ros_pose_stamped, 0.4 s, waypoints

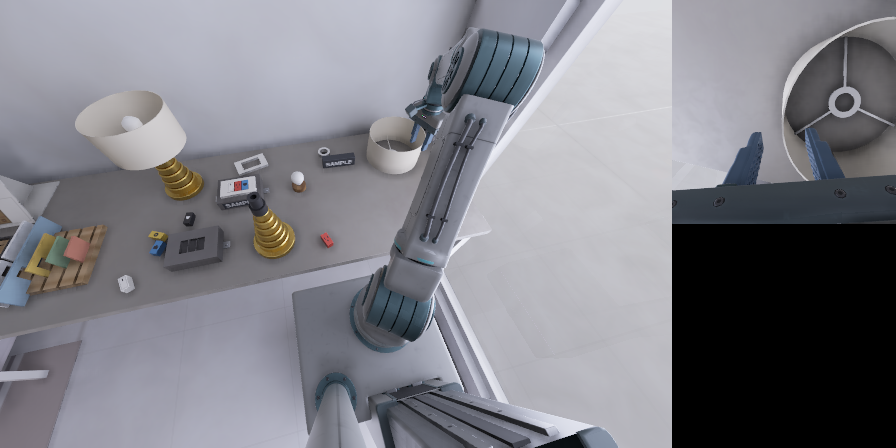R 563 -287 135, -1 0 -100, 93 36 0, 43. Base. Head -12 59. Camera -10 136 656, 51 -11 -85, -21 -98 0
pose: {position: {x: 0.5626, y: -0.2869, z: 0.1347}, orientation: {x: -0.564, y: -0.826, z: 0.001, w: 0.002}}
gripper: {position: 0.0431}
base: {forward: 0.0000, left: 0.0000, turn_left: 0.000}
head: {pan: -0.216, tilt: 1.024}

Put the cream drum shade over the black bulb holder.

pose: {position: {x: 0.5621, y: -0.2861, z: 0.0856}, orientation: {x: -0.564, y: -0.826, z: 0.001, w: 0.002}}
base: {forward: 0.0001, left: 0.0000, turn_left: 0.000}
head: {pan: -0.218, tilt: 1.021}
